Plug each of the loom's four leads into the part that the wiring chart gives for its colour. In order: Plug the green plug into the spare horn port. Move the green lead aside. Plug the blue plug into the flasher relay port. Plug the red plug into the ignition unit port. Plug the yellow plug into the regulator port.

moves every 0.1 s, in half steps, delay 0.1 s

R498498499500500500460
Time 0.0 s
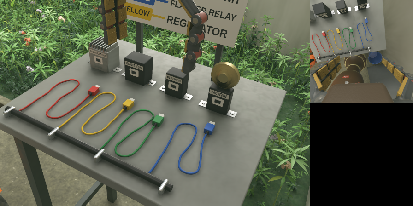C538 R502564356500600500578500437132e429437310

R498508506500498500460
R496524517500498500460
R494546532500496500500
R494562545500492500460
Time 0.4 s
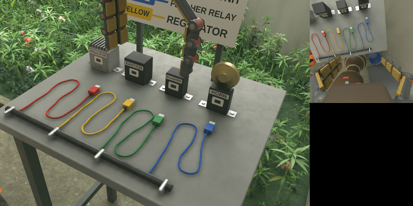C538 R502569360499600500579500438120e432439313

R492570550501488498460
R493572552501488498460
R492572550501488498460
R492572550503486500460
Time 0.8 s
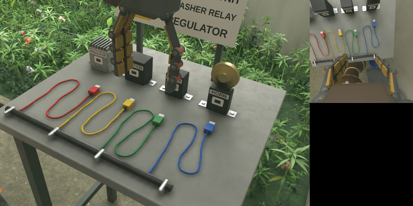C538 R501583369499600499583500444088e438444320

R493570552503486500460
R494572552501486498466
R493570552501488498500
R492570548503490500500
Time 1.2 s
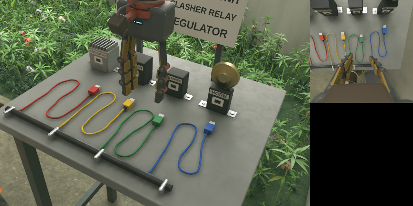C538 R500600381500600499588500453047e447455334

R495558540503492500500
R496544530
R497522519
R498508506501498498500
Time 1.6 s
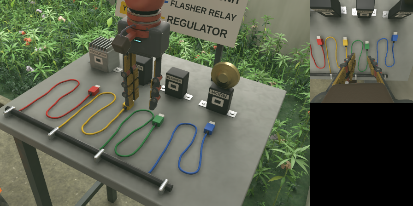C538 R499610388499600499590500456040e450461341

hold
hold
hold
hold
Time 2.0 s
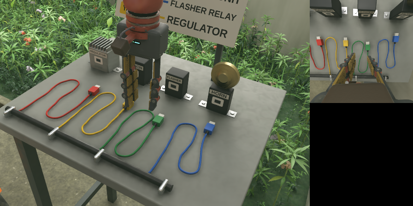C538 R499610389500600500590500457040e450462341

hold
R500494497
hold
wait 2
R501498498501500498491
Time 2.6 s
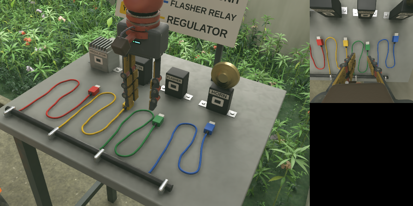C538 R499610388500600500590500457040e450461341

R511506499
R523514498
R531522500
R531526500
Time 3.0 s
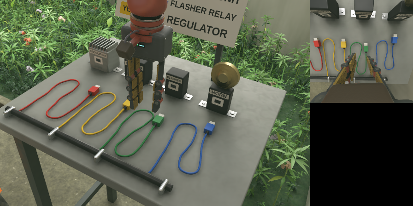C538 R503613389500600500590500457031e453464342

R527526499
R517524498
R507528498
R501532498
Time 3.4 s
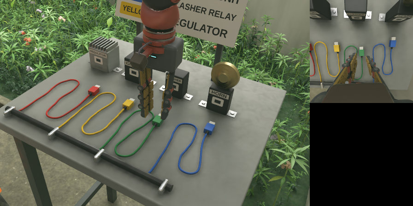C538 R508619389500600500590500457031e458469344

R500532497
R500526500
R498514499
hold
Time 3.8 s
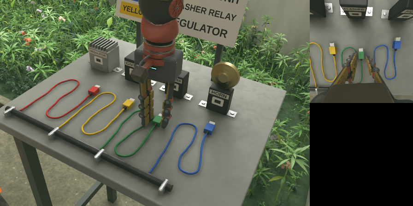C538 R508625389500600500590500457031e459472345

hold
R500496497502500501469
hold
hold
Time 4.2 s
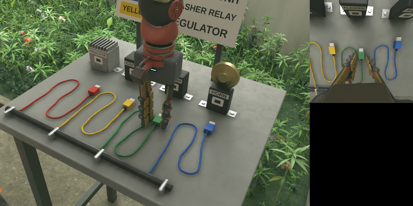C538 R508625389500600501590500457031e460473345

R498496499
hold
hold
hold
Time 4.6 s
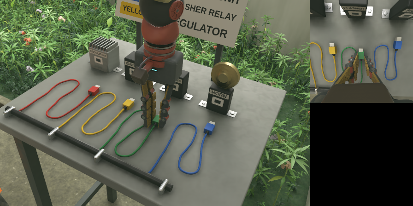C538 R508625389500600501590500457019e460473345

hold
hold
hold
hold
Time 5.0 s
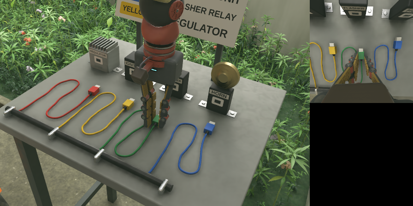C538 R508625389500600501590500457018e460473345

hold
R504482498
R510468498
R518460500500502500500
R523468498
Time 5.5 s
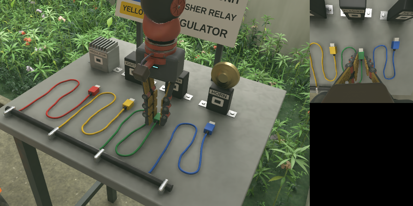C538 R509621389500600501590500457018e459471344

R534474500500502500500
R543482499500504500500
R557490500500506500500
R567496498498508499500
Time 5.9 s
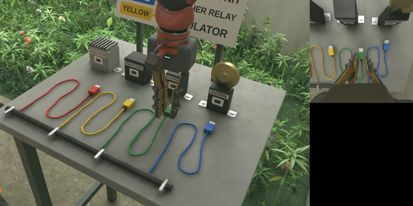C538 R517617389499600500589501455018e463472343

R581498499500508497500
R584498499501508498500
R569500498501506498500
R548498498501504498500
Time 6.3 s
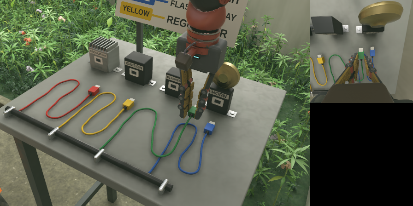C538 R533617389499600500586501450018e471478343

R521498499
hold
hold
R496496499
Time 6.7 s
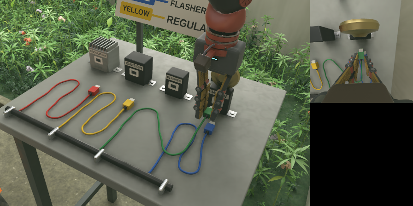C538 R538617389500600501586500449018e472480343

hold
hold
hold
R497496500
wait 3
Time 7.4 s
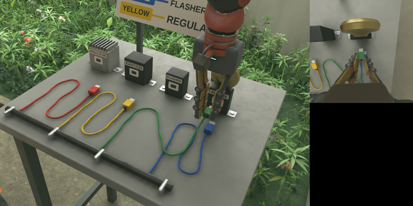C538 R537617389500600501586500449018e472480343

R505496509
R513496519500498500500
R515496523
R515498520498498499500
R508496515
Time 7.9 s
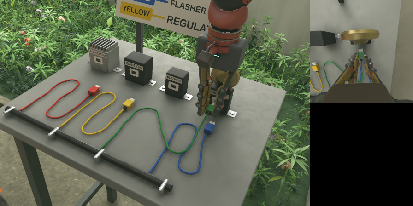C538 R540617393500600500586500450018e474483345

R507494514
R505496509
R505496509
R505496512
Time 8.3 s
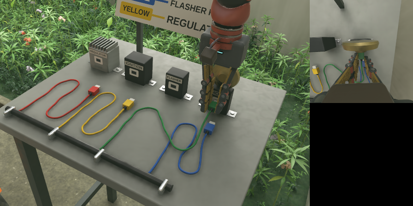C538 R542617396500600500587500450018e474485346

R506494515
R507494516504500498500
R509494518
R512494520
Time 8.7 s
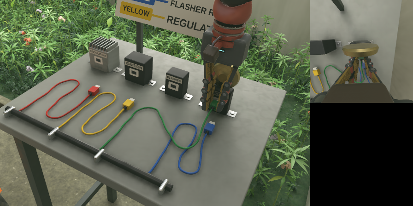C538 R543617397499600500587500450018e475487347

R513492521
R509492518
hold
hold
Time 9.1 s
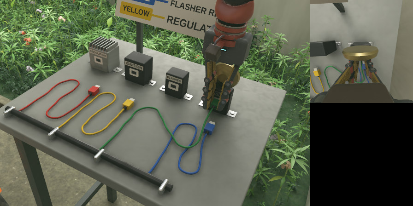C538 R543617398499600499587501450018e476488348

R500494503504500495500
R494494492
R492494491
R494494495500502500500
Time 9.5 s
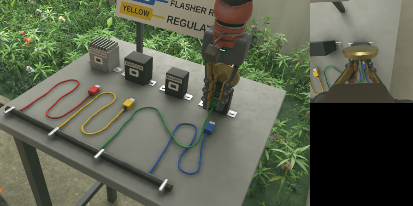C538 R543618398501600501587500450018e475485347

R494494495499500502500
hold
hold
R497494497500500500500
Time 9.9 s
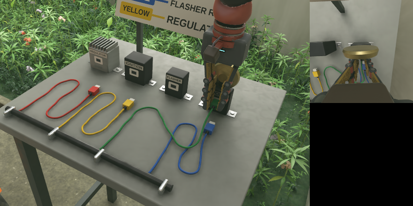C538 R543617398501600500587500450018e475485347

hold
hold
hold
R497494497500500500511
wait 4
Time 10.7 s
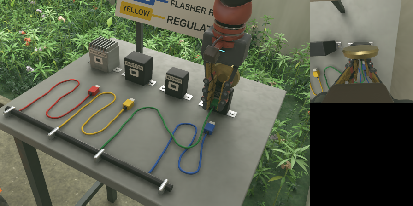C538 R543617398500600500587500450019e475486347

R497496497
hold
hold
R498496499500500500510
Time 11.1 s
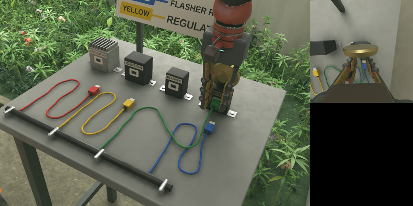C538 R543617398500600500587500450029e475486347

R494484492
R490472484
R486468476
R486476470
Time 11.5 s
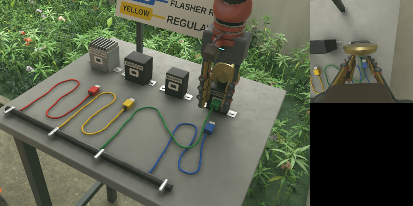C538 R542614396501600501587500450039e473482345

R485490459499496502500
R484500450499494502500
R484506450500494500500
R486506457500496500500
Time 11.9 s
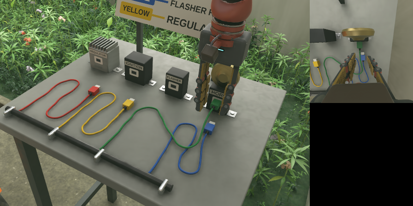C538 R539613387500600500588500453039e472477340

R490504471
hold
hold
hold
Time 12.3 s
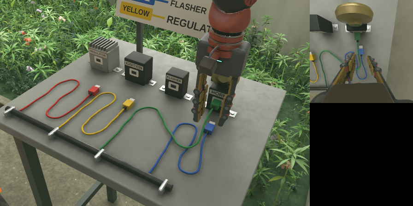C538 R538615383500600500589500454040e472477339

hold
hold
hold
R497494500
hold
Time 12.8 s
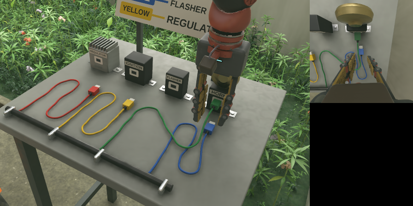C538 R538614383500600500589500454040e472476339

hold
hold
R511500493500500500494
R525504489
R526512488
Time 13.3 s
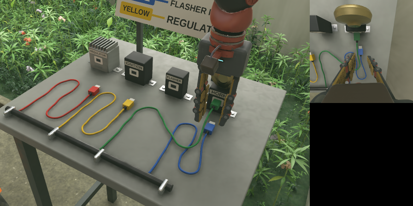C538 R541615382500600500589500454040e473478338

R515522492
R503528497
R493530502
R480518509
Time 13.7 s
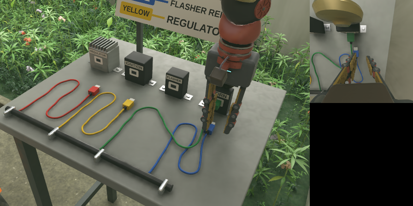C538 R543621381499600500589501454033e476482339

R471508513
R474508510
R483514504
R493512502
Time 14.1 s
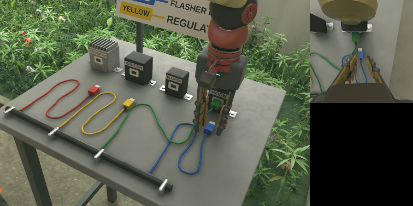C538 R538624383500600500589500454033e475482341

R496504502
R497498500
R496496499500498500466
hold
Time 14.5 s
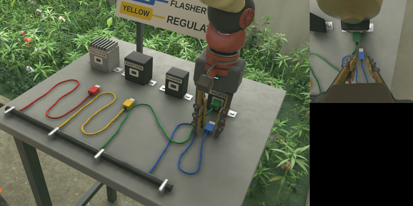C538 R538625383500600500589500454033e475483341

hold
hold
hold
hold
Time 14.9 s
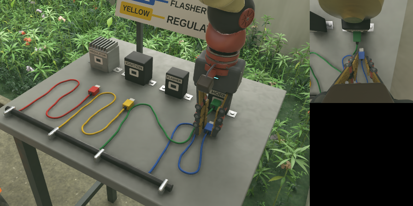C538 R538625383500600500589500454020e475483341

hold
hold
hold
hold
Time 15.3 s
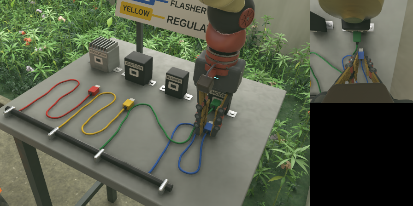C538 R538625383500600500589500455019e475483341

hold
hold
R499474502
R499454502
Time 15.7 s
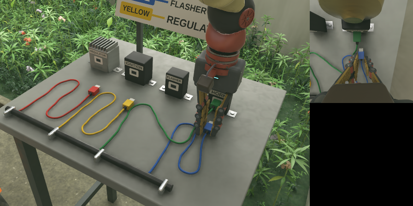C538 R538625383500600500589500455018e475483341

R496438502501502498500
R488442505
R479454513500502500500
R467468524
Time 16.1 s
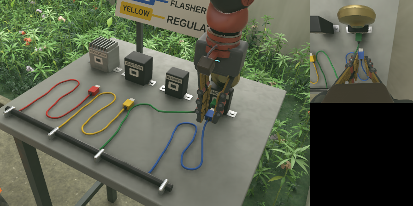C538 R537613385500600501589500454018e470475339

R449484536499502502500
R435492547499504502500
R427500554500506500500
R427502557
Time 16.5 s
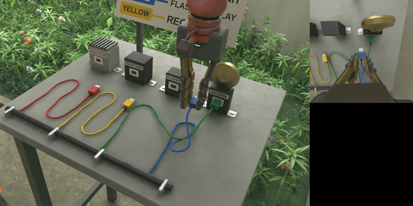C538 R525611394500600500587500451018e464473344

R431514552500504500500
R438522547
R451524534502502501500
R467518524
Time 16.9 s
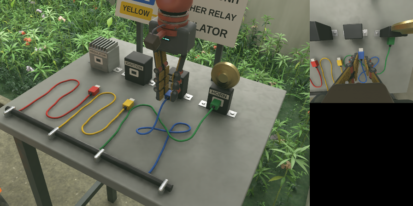C538 R512616404501600499586499449018e459474350

R483508512
hold
hold
hold
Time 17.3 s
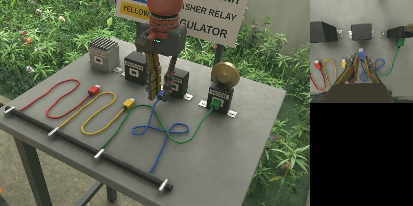C538 R510617405500600500586500449018e458474351

hold
hold
R500498497
hold
hold
R501496498
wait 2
R506496505
